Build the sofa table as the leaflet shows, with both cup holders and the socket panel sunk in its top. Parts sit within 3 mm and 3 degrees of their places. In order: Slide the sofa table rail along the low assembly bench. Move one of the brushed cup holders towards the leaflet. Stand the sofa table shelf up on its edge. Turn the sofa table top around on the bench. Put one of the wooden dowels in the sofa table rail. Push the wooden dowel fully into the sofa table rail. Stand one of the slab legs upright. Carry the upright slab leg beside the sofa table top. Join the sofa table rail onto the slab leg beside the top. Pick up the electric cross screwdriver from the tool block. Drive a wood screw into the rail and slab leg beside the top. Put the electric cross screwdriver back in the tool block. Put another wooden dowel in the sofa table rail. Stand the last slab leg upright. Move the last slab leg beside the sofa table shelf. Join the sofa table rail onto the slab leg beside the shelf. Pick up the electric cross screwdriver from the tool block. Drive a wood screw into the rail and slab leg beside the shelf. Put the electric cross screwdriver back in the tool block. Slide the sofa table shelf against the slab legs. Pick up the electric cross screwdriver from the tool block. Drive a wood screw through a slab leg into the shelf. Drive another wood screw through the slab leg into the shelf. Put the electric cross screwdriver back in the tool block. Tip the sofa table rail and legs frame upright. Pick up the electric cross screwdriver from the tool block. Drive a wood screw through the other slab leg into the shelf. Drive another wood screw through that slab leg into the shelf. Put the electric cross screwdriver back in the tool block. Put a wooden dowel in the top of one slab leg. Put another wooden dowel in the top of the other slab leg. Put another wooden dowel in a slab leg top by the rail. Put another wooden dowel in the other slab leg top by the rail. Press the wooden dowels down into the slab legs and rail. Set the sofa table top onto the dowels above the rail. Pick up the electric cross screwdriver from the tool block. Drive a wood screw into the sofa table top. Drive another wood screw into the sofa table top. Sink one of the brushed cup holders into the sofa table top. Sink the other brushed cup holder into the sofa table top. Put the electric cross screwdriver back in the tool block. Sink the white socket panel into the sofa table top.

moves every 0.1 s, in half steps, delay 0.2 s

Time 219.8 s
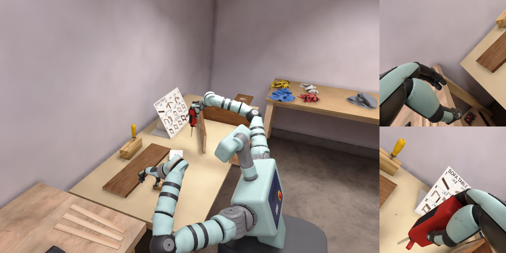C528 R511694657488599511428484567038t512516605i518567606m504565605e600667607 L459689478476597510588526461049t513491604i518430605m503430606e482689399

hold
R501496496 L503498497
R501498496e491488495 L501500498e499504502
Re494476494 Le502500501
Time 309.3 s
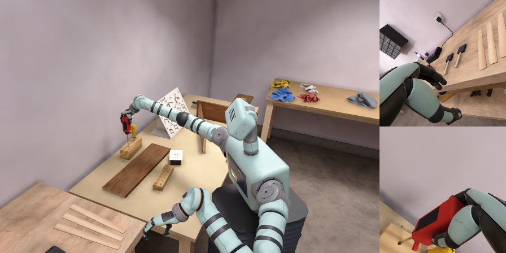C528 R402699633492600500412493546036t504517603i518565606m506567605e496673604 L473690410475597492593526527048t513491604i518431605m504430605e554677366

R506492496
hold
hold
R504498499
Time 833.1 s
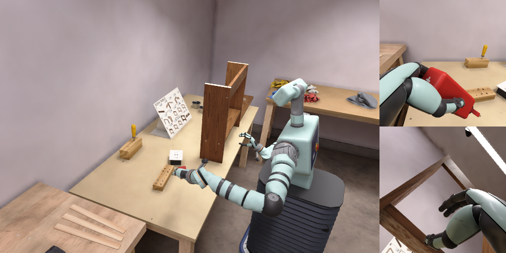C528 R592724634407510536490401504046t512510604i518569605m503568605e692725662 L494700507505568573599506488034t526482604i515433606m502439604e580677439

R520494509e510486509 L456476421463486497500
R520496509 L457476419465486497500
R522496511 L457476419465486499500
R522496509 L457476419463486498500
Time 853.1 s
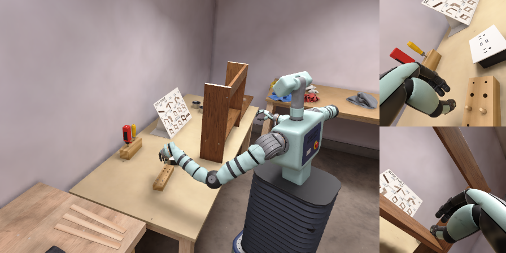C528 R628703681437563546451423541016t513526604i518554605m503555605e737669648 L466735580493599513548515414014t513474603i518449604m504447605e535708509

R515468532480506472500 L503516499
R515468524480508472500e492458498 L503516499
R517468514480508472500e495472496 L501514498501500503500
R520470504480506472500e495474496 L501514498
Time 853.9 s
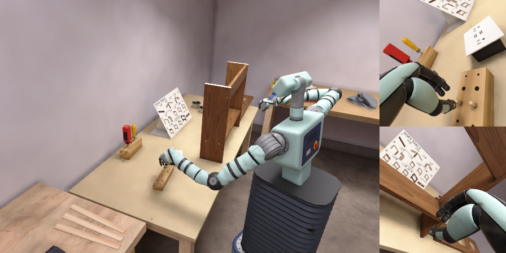C528 R636692691474594523432465564019t513524604i518555605m503555605e734643648 L466743580492599514548516414018t512476605i518445606m504446605e537711509

R504494495
L501498498
hold
hold
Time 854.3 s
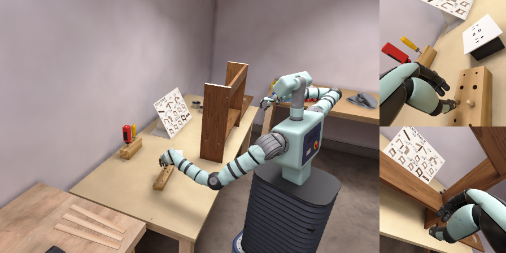C528 R638690690481597518430474567019t513524604i518555605m503555605e734644648 L466744580492599514548516414018t512476605i518445606m504446605e537711510

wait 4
R501496496
hold
hold
hold
L503502499
L503508499
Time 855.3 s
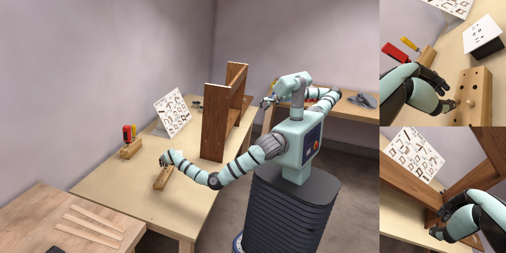C528 R638690690481597518430474567019t513524604i518555605m503555605e734644648 L466744580492599514548516414018t512476605i518445606m504446605e537711510

L501512498
L501516498
L503516499
L503514499
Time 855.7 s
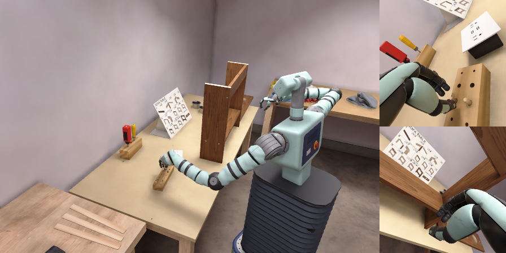C528 R638690690481597518430474567019t513524604i518555605m503555605e734644648 L466747580492599514548516414018t512476605i518445606m504446605e538712510

L503508499
L501504498
hold
Lt500501500
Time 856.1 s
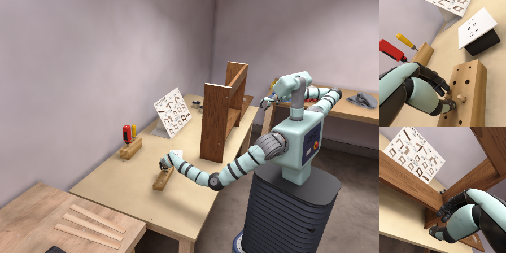C528 R638690690481597518430474567019t513524604i518555605m503555605e734644648 L466750580492599514548516414018t512476605i518445606m504446605e538713511

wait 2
Lt500495500i500506500m500505500
hold
Lt500494500i500506500m500506500
Lt500495500i500506500m500506500
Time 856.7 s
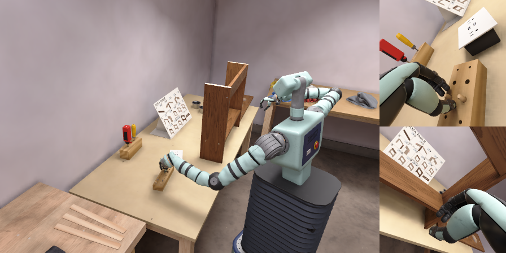C528 R638690690481597518430474567019t513524604i518555605m503555605e734644648 L466750580492599514548516414016t513475605i518446606m504447606e538712511

Lt500495500i500506500m500506500
Lt500495500i500506500m500506500
Lt500498499i500503499m500501499
Lt501494498i499505498m500502498
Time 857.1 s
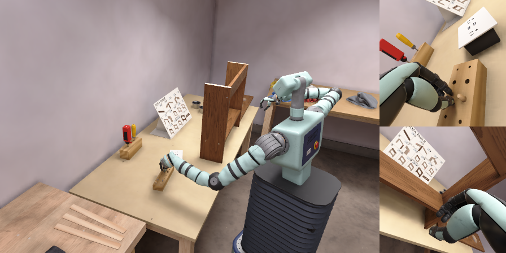C528 R638690690481597518430474567019t513524604i518555605m503555605e734644648 L466750580492599514548516414003t513469605i518454606m504454606e538713511

Lt501490496i499505497m500503497
Lt501489496i500503498
Lt501490497m501505498
L503496499t501494498i500501499
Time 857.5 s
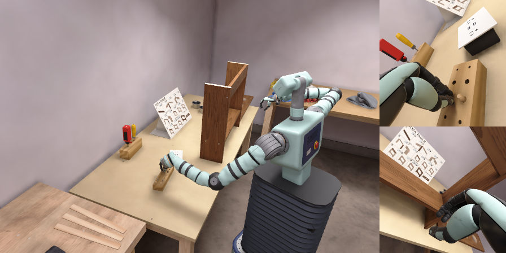C528 R638690690481597518430474567019t513524604i518555605m503555605e734644648 L466750580492599514548516414000t513468604i517460605m503455605e538713511

L503492499t501493498m500505499
L501484498
L501476498m500505498
L505464497
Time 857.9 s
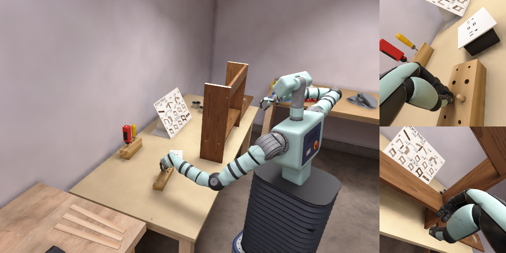C528 R638690690481597518430474567019t513524604i518555605m503555605e734644648 L466750580492599514548516414000t512467604i517462604m503454606e539713511

L510448495t502492498i500501500m501505498
L515436492
L520428492t502491497
L518434491t502490497i499503499m501506497
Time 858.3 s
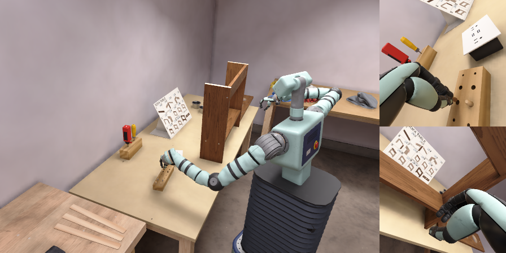C528 R638690690481597518430474567019t513524604i518555605m503555605e734644648 L467742580491599514548516414000t511467604i517462604m503455606e537711508

L513452494t502490497
L508472496e496496501
L503486497t503491497i500503499
Lm500507497
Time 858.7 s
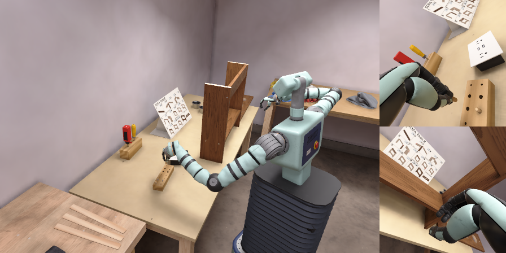C528 R638690690481597518430474567019t513524604i518555605m503555605e734644648 L471729578491599514548516414000t511466604i517461604m503454607e536708504

hold
Lt503493498i500502499
hold
R506496502501500498500 Lt502492498
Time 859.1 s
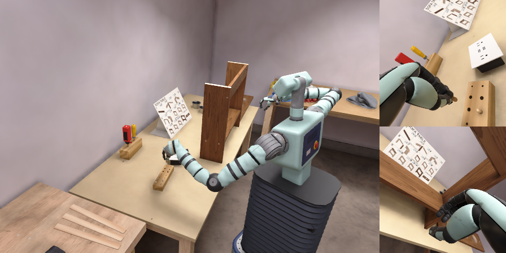C528 R638690690481597518430474567019t513524604i518555605m503555605e734644648 L471728578492599514548516414000t511466604i518461604m503454607e536708504

R513492506503502499500e503510499 Li499502499
R518490510504504499500e509524497
R522492511e514540496 Lt503491497m501506497
R522496511503500499500e513556498 Li500502499
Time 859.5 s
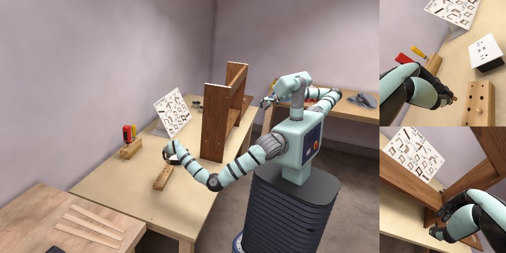C528 R639689691482597519430474567019t513524604i518555605m503555605e735645648 L471728578492599514548516414000t511467605i518462604m503455606e536708504

R515502507501498498500e508564502
R501506498498494499500e497570510
R486508491497488501500e487580515 Lm500506498e497502501
R471510484497482501500e472582522
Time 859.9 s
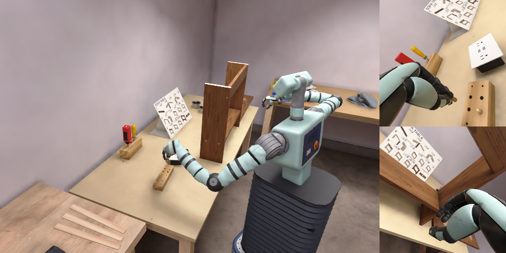C528 R643689693482596520430473567019t513524604i518555605m503555605e738657647 L471728578492599514548516414000t510466605i517463604m503455606e536708504

R457510476496476501500e464574528 Lt503494499i500499501m500501500
R451506469497472501500e455568529 Lt503495499
R447502468499472502500e450560530 Li500499501
R451496469499474502500e452544526 Li500499500m500500499
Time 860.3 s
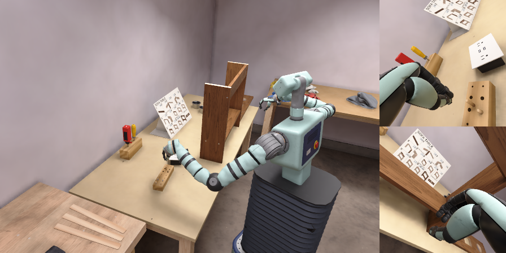C528 R636692690480597515422475558019t513524604i517555605m503555605e733674652 L471728578492599514548516414000t510466604i518462604m503460605e536708504

R462494475500478500500e459530522 Lt502494498i500501499m500501499
R475494481502486501500e472520514 Lt503490497i499504498m500503498
Re486512506 Lt503489497i499506498
R499498496499498502500 Lt502496499i499502500m501502500
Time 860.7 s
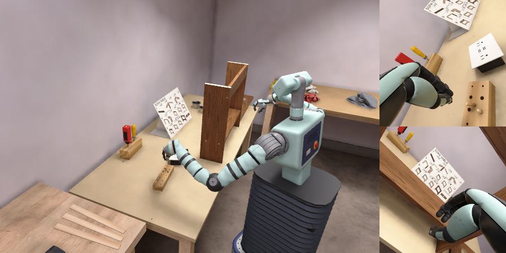C528 R625692684477597511412475541019t513524604i517555605m503555605e723684658 L471728578492599514548516414000t511465604i518459605m503458605e536708504

Lt502497499
Lt502500500i500501500m500501500
R503496499 Lm500501499
Lt501498499
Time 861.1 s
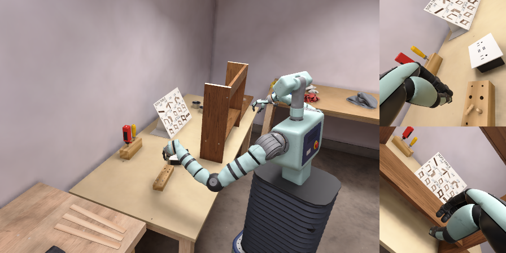C528 R624692683476597510411474538019t513524604i517555605m503555605e721686658 L471728578492599514548516414000t511464605i518459605m504458606e536708504

hold
Lt501497499
L505492497t501496498i500502499
L511482493500496500500m500502499
L519468485502492501500t501496499
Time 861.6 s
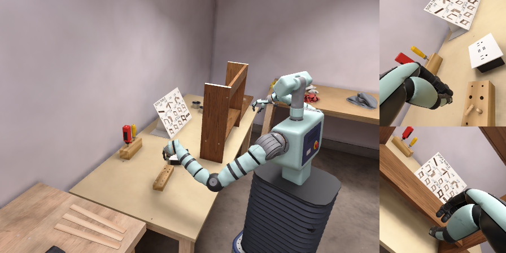C528 R624692683476597510411474539019t513524604i517555605m503555605e721686658 L471728578492599514548516414000t511465604i518458605m503458605e536708504

L528452478504490501500
L538436472503486503500
L545422466505482504500e505492458
L550416464506482502500e505486459
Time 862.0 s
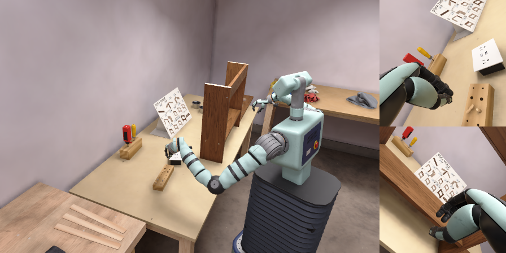C528 R624692683476597510411474539019t513524604i517555605m503555605e721686658 L476720575490598515554518418000t511465604i518459605m503458605e537708499

L552416464506482502500e501478458
L547422465505482504500e497472463
L539434471504484501500e493472470
L528450478502488501500
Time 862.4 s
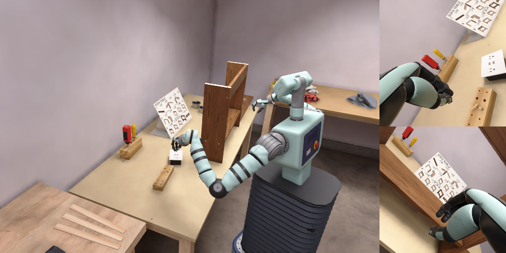C528 R624692683476597510411474539019t513524604i517555605m503555605e721686658 L487702567484597517564524427000t511464604i518458605m503458605e538704489

L519466485502492501500
L511480491
L506490496
hold
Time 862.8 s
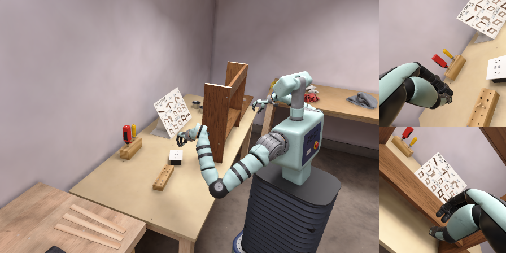C528 R624692683476597510411474539019t513524604i517555605m503555605e721686658 L492693563481597518570526433000t511464604i518458605m503458605e537699483

hold
hold
B499503502
B495510506
B490520511
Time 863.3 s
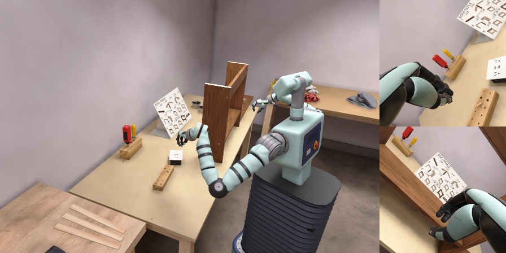C528 R624692683476597510411474539019t513524604i517555605m503555605e721686658 L492692563482597518570526433000t511464604i518458605m503458605e537698483

B485530516
L496500486 B480539521
B476546525
B474551528
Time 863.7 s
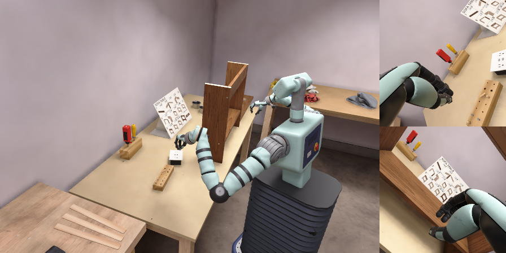C528 R617693674476597509410474536019t513524604i517555605m503555605e715686652 L490692550481597517572525435000t511464604i518458605m503458605e536699470

B472554530
B471556531
B471557531
B472555530
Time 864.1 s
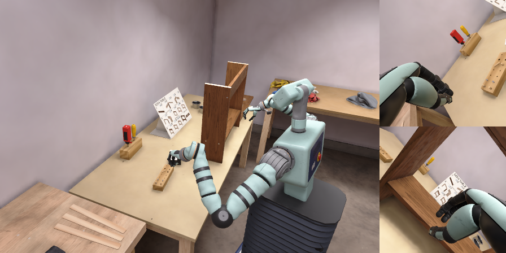C528 R600692645475597507408474528019t513524604i517555605m503555605e699686633 L483692511480597516577526442000t511464604i518458605m503458605e536698436

B473550528
B476545525
B481538521
B485530516
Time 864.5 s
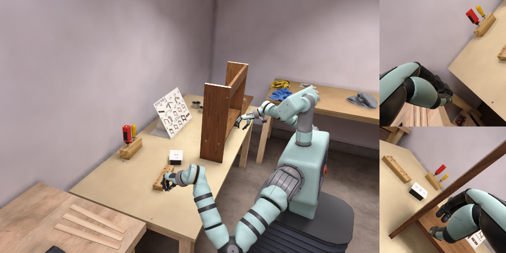C528 R583692613475597505405474519019t513524604i517555605m503555605e684686610 L479693469479597514582526449000t511464604i518458605m503458605e540698400

B490520511
B495510506
B502505503
B513509504
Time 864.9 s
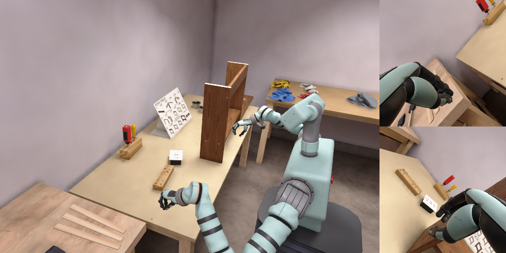C528 R576692595474597504404474514019t513524604i517555605m503555605e676686597 L480692445478597513585526454000t511464604i518458605m503458605e543698380

B524516507
B534524510
B541530513
B545533515
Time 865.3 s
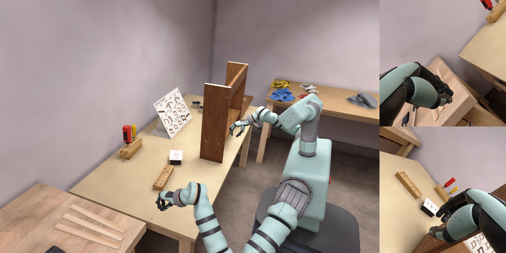C528 R569692594473596503404473513019t513524604i517555605m503555605e667686596 L475691443477597512585526455000t511464604i518458605m503458605e538699377

B547533515
B545531514
B539528513
B530522510
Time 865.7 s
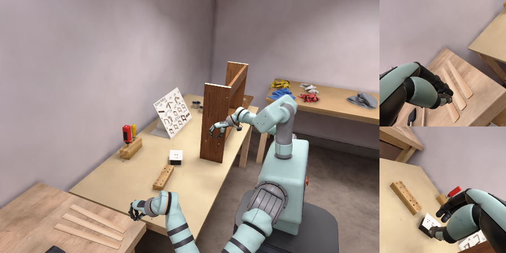C528 R537692586474597502404474508019t513524604i517555605m503555605e638686594 L450693431477597511588525459000t511464604i518458605m503458605e518699369

B519514506
B508506503
hold
hold
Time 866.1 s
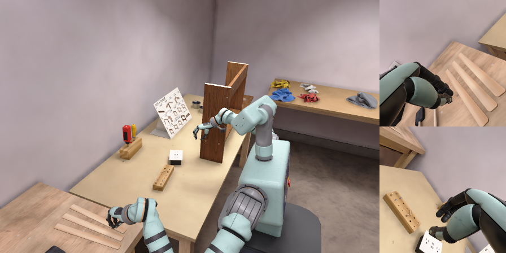C528 R516692581475597502403475505019t513524604i517555605m503555605e618686592 L434693423477597511589525462000t511464604i518458605m503458605e505698363

hold
hold
hold
hold
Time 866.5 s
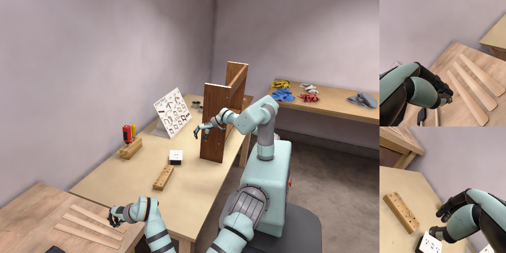C528 R518692581474596501404474505019t513524604i517555605m503555605e617686592 L436692423476597510589526462000t511464604i518458605m503458605e505698363

hold
hold
hold
R493504496500498500500
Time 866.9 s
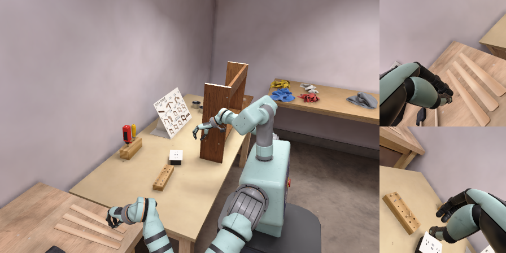C528 R517692581474597501404474505019t513524604i517555605m503555605e617686592 L435692423477597510589525462000t511464604i518458605m503458605e505698363

R482510490501494498500
R468518483501492498500
R457528478501488498500
R442538471501484498500
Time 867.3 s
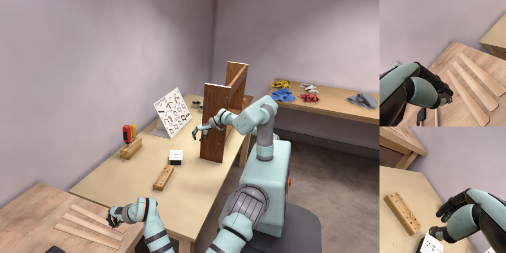C528 R515694580475597501403475503019t513524604i517555605m503555605e615686592 L435692423477597510589526462000t511464604i518458605m503458605e505698363

R431544465501480498500e422542494
R426548461501478498500e414548485
R423550458501478498500e414544481
R423550458501478498500e414540474 Lt501497498i500501499
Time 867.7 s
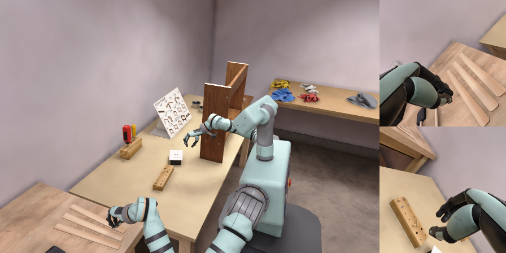C528 R502703574477597498403477492019t513524604i517555605m503555605e601692593 L435692423477597510589526462000t511464604i518458605m503458605e505698363

R422550460501478498500
R422552460503478499500 Li500501500
R422552460503478499500 Lt501497499
R424552461501480496500
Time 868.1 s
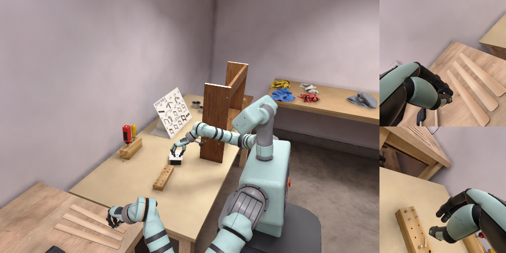C528 R485715565481598495405480475019t513524604i517555605m503555605e583700588 L435692423477597510589526462000t511464604i519458605m503458605e505698363

R428554464501480496500
R437558467503482499500
R450560473502486501500 Lt501496499
R466556483500492500500 Li499502499
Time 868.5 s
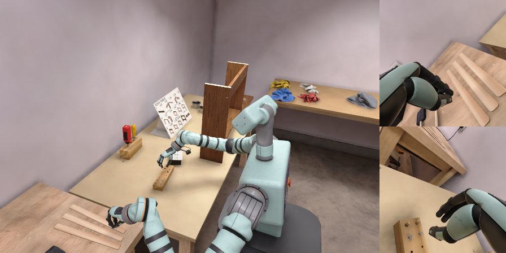C528 R467727557485599493410484459019t513524604i517555605m503555605e565704579 L435692423477597510589526462000t511465604i519458605m503458605e505698363

R478550489500494500500
R492538493
R499524497
R502512501
